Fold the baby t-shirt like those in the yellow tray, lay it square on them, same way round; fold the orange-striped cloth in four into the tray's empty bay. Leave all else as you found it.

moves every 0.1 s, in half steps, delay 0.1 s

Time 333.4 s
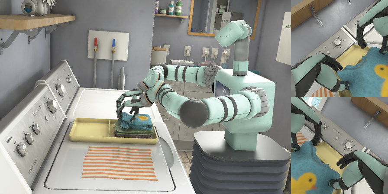C515 R485608591480595477404476484043t512512604i518567605m503567605e529575679 L488608563477595520597524499036t512485605i518436606m503436606e544572482

R498500499t501498500i500502500m500502500 L497500501t500501500i500499500m500498500
R497500498500502504500t501493500i500506500m500506500 L497500501500500504500t500506500i500494500m500493500
R496500500500502504500 L496500500500498504500t500508500i500492500m500492500
Rt500496500
R502498501499500502500
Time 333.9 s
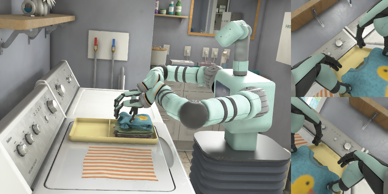C515 R483608591476594476405472485057t513505605i518574605m503574605e529576679 L486607563473594520596528499052t512492605i518428606m503428606e544573483

R503498499
R503500499
hold
hold
R503498499501500498500t500503500i500497500m501497500 L504498500t500497500i500501500m500503500
R504498500500500496500t500504500i500496500m501499500 L504496500501502498500t501498500i500500499m500501500
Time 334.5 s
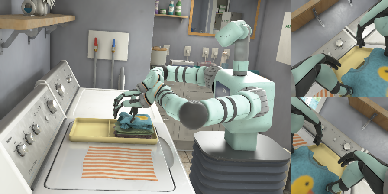C515 R483607591475594476405471485060t513503604i518575605m503575605e529576679 L486607562472594520596528500059t512497605i518425606m503425606e544573483

R507496500500498496500t500502500i500497500m500498500 L507496500500502496500t501492500i500504500m500503499
R509496501501498494500t500505500i500494500m500495500 L509496501500502493500t500496500i500503500m500504500
R509496501503498492500t500505500 L511496502499502490500t500496500i500505500m500505500
R509496501501498491500t500507500i500494500m500493500 L511496502499502490500t500496500i500507500m500505500
R512496500501498491500i500495500 L511496502499502490500t500496500i500505500m500505500
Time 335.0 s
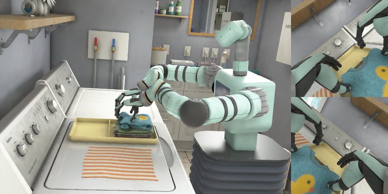C515 R485607591481595477404477484048t513509605i518568605m504570605e529574679 L487606563478595520597523498049t513491605i518429605m503430605e544571482

R512496500504498490500t500506500i500495500m500495500 L512498500499502490500t500494500i500506500m500505500
R511498502504498490500i500495500m500495500 L513498501498502492500t500496500i500505500m500505500
R513500501501498491500t500506500i500495500m500495500 L513498501500502493500t500494500i500507500m500507500
R513500501501498491500i500496500m500495500 L512500500501502491500t500496500
R513498501504498490500t500506500i500496500m500495500 L512500500499502490500t500494500i500506500m500505500
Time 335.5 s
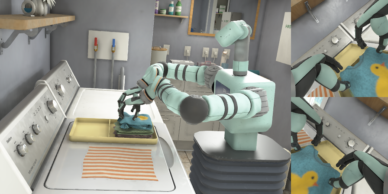C515 R488606591490597478403486481032t513517605i518560605m504562605e529572679 L490606563487597520599515496033t513484605i518438605m503438605e544568482

R513500501504498490500i500496500m500495500 L515500502499502490500i500506500m500505500
R516502501501498491500t499504500i500496500m500495500 L516502501499500490500t500495500i500506500m500505500
R516504501501500491500t499504500i500496500m500495500 L516504501499500490500t500495500m500505500
R516504501503500492500i500498500m500498500 L517504503499502490500t500497500i500501500m500501500
R513506501503498492500t500505498i500497499m500498499 L513506501500502493500t500495499i500504499m500502499
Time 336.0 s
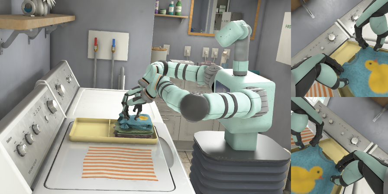C515 R492606592499598480402495480019t513523605i518554605m504554605e529570679 L494606563496598519600505495018t513477605i518447606m503446606e544566483

R509510501503498492500t500502500i500499500m500499500 L509510501500502493500t499498500i500501500m500501500
R507518500501498494500t501504499i500498499m500498499 L506518501500502493500t500495499i500503499m500502499
R504526500500498496500t501508498i500495499m500497499 L504526500t499500500i500499500m500501500
R502526501t500499500i500500501m500500501 L503526499t500501500
R502522501t500501500i500500501m500500501 L502522501
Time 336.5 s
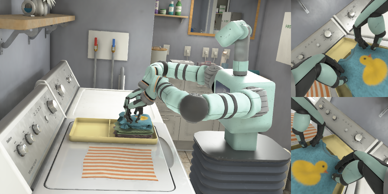C515 R494610592505598482402501478009t513530603i518550604m504551604e529571679 L496610564503598519600499493010t513472604i518450605m503448605e544568483

R503518499t500506498i500497498m500498499 L502518501
R503512499t501509497i499494497m500496498 L503512499
R502506501t500505499i500497499m500498499 L503506499
Rt500499501i500501501
Rt500496502i500502502m500501501
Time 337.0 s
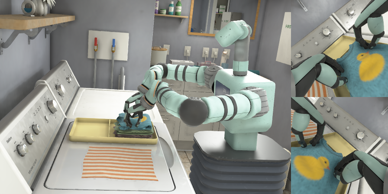C515 R494615592506598482402501478000t514536601i517547603m504549604e529574679 L496614563502598519600499493012t513473604i518448605m503448605e544571483

Ri500502501 L502502501
Rt500497501m500500501
L503502499498500499500i500499500
Li500499501
Lt500504500i500496501m500497500
R500502500t500497501i500502501m500501500 L499502502t500505501i500495501
R497502498t499495501i500503501m500503500 L497502501m500497500
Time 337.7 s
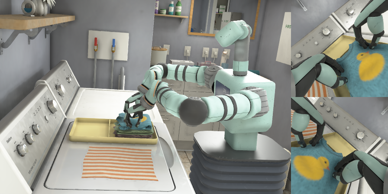C515 R494614592506598482402501478004t513532603i518549604m504549605e529574679 L496615563503598519600498493013t513474604i518448606m503448605e544570483

R496502500501500498500t499491501i500507500m500508500 L496500500501500498500t500506500i501493500m500496500
R496502500t500495501i500503501m500504501 L494502501t500504500m500498500
R497502498t500490500i500509500m500509501 L494502501t500507500i501490500m500496500
R497502498t500493500i500505500m500505501 L496502500t500505500i500493500
R496502500t500488500i500511500m500511501 L497500501t500507499i500490500m500495500
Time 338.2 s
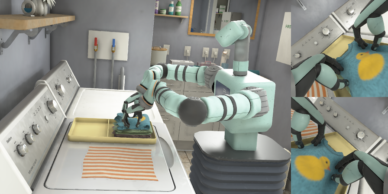C515 R492615592506598482402502478017t513525604i517554605m504554605e528574678 L495615564504598519600497493026t512481605i518442605m503443605e543571484

R494502499499500497500t500493500i501506500m499507500 L496502502t500503499m500497500
R495502497t500489500i501511500m499511500 L496502502499500497500t500503500i500491500m500495500
R496502500t500493500i500507500 L496502500i500493500m500495500
R496502500t500491500i500510500m500511500 L496502500t501503500i500493500m500495500
R496502500t500492500i500508500m500509500 L496502502i500494500m500496500
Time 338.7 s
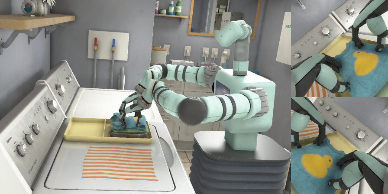C515 R491615591508598482402503478041t513512604i518566605m503566605e528574677 L493615564505598519600496493041t512487604i518431605m503436605e543571484

R496502500t500492499i500508499m501509500 L496502502t500504500i500495500m500496500
R494502499501500498500t500492499i500508499m501509500 L494502501i500496500
R494502499 L494502501501502498500t500504500i500496500m500496500
R496504500t500494500i500506500m501508500 L497502501t500503500
R497504498 L497502501498500499500t500505500i500496500m500496500
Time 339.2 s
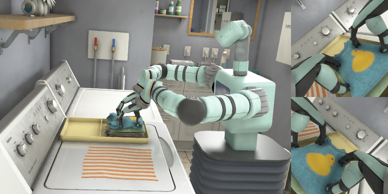C515 R489615591508598482402504478062t513502603i518577604m503576604e528574676 L492615564505598519600496493051t512491604i517424605m503430605e543571485

R497502498t501495500i500505500m500507500 L496502502t500503500i500498500
R494502499499498497500i500503500 L496502502t500505500i501496500m500496500
R494504499t500495500i500504500m500506501 L496502500501500498500t500503500i501498500
R497504498t500497500 L496502500t500505500i501496500m500495500
R497504498t500496500i500504500m500506501 L494502501t500503500i501498500m500497500
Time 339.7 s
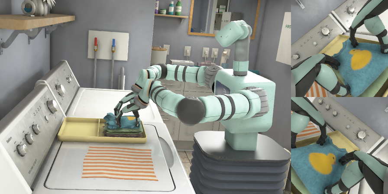C515 R487615591509598482403505478073t513496604i518582605m503582604e527574676 L490615564506598519600495493062t512497604i517420605m503425605e542571486

R494504499501500498500 L494502501499502497500t500505500i501495500m500495500
R494506499t499499500i500501500 L494502501
Rt499503501i500499501m500502500
Rt500511502i500493502m500497501
Rt500517502i500488502m500494500 Li500499499
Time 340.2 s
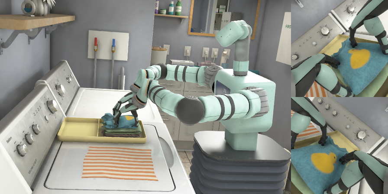C515 R486615591509598483403505478079t513493604i518585605m503584605e527574675 L489615564507598519600494492072t512502604i518417605m503419605e542571487

Rt500519501i500487501m500493500
hold
R503504499t500506500m500494501 Li500499500
Rt500505499i500494500m500493501
Rt500502499i500496499m500494500 Li501500500
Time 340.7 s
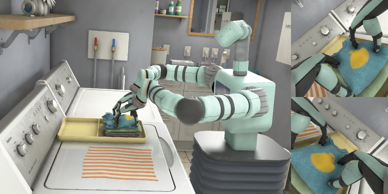C515 R486615590509598482403505478051t513513606i517573607m504580605e527574675 L489615564507598519600494492072t512502604i518417605m503419605e542571486

R504506500t500500499m500494500
R506506501t500501499i500496499m500491500 L504502500i500501500
R509504501t500500499m500491500 L509502501
R513504501 L512502500
R515504502m500494500 L512502500
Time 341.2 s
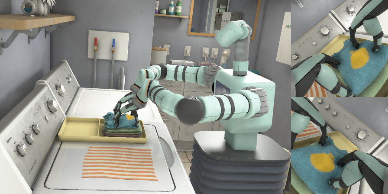C515 R486615591509598482403505478043t513515604i517568605m504573605e527574675 L490615564507598519600494492071t512502604i518418605m503419605e542571486

R515504502 L512502500
R515504502t500499500 L513502498
R515504502 L513502498i499501501
R517504503 L514502500
R517502503 L514502500
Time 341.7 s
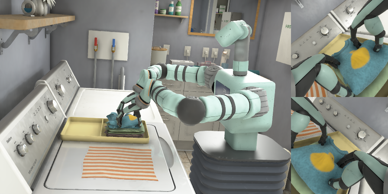C515 R490615591509598482403505478042t513514604i518567605m504569605e528574676 L493615564507598519600494492072t512502604i518418605m503419605e542571485

R515502502 L513502501
R515504502 L513502501i500501500
R517504503 L514502500
R517502503 L514502500
R516502501 L513500501
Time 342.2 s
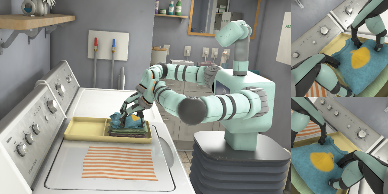C515 R493615592509598482403505478042t513513604i518567605m504569605e528573678 L496615564507598519600494492071t512502604i518418606m503419605e543570484

R516502501 L513500501i499501500
R517502503 L514502500
R517502503 L514502500
R515502502 L514500500
R515502502 L514500500
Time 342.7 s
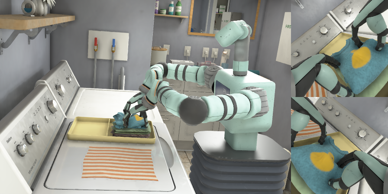C515 R497615592510598483403506478042t513513604i518567605m504569605e529573679 L500615564507598519600494492071t512503604i517419606m503419605e544570483

R515502502 L513502501i500500499
R515502502 L512502500
R513502501 L512500500
R511502502 L509500501i501499500
R509502501 L504500500
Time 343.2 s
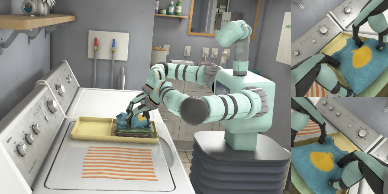C515 R500615593510598482403506478042t513513604i518567605m504568605e530572680 L503615564507598519600494492071t512503604i517419605m503419605e544569482

L503500499
L503500499
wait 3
Li500500501
hold
Rt499499500 Lt501502500i500498500m500498500
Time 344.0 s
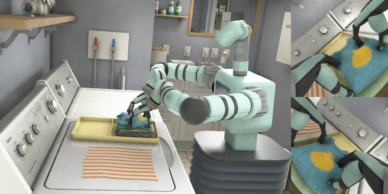C515 R501615593510598483403506478042t513513604i518567605m504568605e530572680 L503615564508598519600494492071t512503604i518418605m503419605e544569482

R503502499 L501500498
Rt499494500i500504500m500503500 Li499497500
R504502498t500498500i500501500m500500501 L499502497
Rt500493500i500506500m500505500
R502502497t500497500i500503500m500503500 L499500497
Rt500494500i500508500m500507500 L499500497i500501499
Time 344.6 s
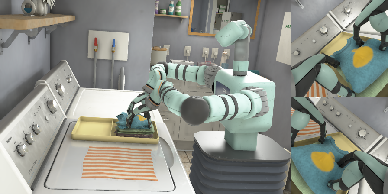C515 R501615593510598483403506478047t513510604i517569605m503569605e529572680 L503615564508598519600494492076t513505604i517416606m503417605e545569482

R502502497t500497500i500504500m500505501 L499500497
Rt500495500i500508499m500509500
R502502497m500507500 L501500498
Rt500495500i501509499m500510500 L499500497
R502502497t500495500m500506501 L499500497
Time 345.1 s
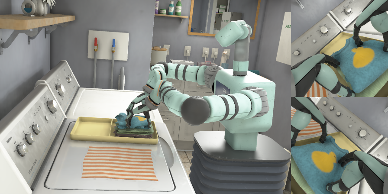C515 R501615592510598483403506478061t513503604i518578605m504577605e529572679 L502615563507598518600494492075t513505604i517417605m503417605e545569481

Rt500493500i501507500m500509500 L499502497
Rt500491500i500507500m500510500
Rt500496500 L501500498
Li501501501
R503502499t500502500i500499500
